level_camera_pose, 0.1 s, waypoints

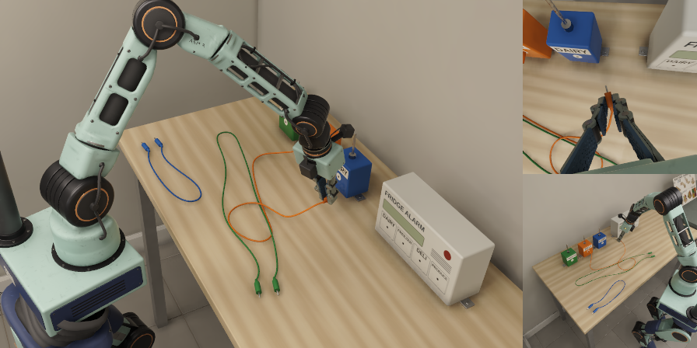R 171 960 1134, 22 94 25, 75 0 -66, 12. Base. Camera 1052, 1 62 78, 100 -2 0
R543740533522594525575500434012 B500500500

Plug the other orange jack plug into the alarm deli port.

R558740506527594521562500421000
